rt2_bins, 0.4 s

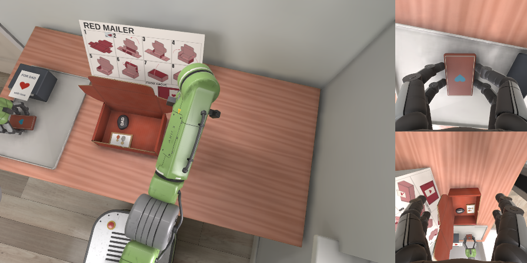R 548 -226 232, 2 22 -97, -100 5 -1, 126, tips 18 -75 147, 18 74 147, -18 74 147, -18 -74 147. L 514 411 25, 2 0 -100, 100 6 2, 53, tips 18 32 146, 18 -37 146, -18 -37 146, -18 33 146. Base. Camera 289 -316 981, 29 4 -96, 15 -99 1

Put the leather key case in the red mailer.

0 128 128 128 128 128 128 0 128 128 128 128 128 128 128 128 128 128 128 128 115 124 179 128 131 134 178 128 128 128 128 128 128 128 128 128 128 128 128 128 128 128
